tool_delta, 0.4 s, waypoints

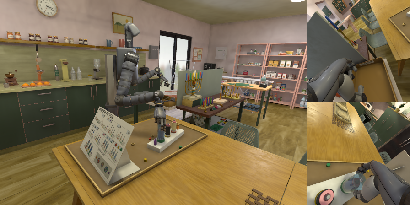R 69 453 1020, 1 100 0, 10 0 -99, 44, tips 7 18 124, 25 75 125, 7 78 125, -10 41 57, -21 40 52. L 137 343 1908, 0 100 0, -92 0 38, 28, tips 16 -17 107, 16 -77 108, 6 -44 74, -10 -41 66, -21 -39 59. Base. Camera 1361, 1 27 96, 100 -3 0

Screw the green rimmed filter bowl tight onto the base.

R499499499500499486507t499496500i500504500m500504500r500500502l500500501 L500500500500500500499t500499500i500501500m500500500r500500499l500500500 B500500500
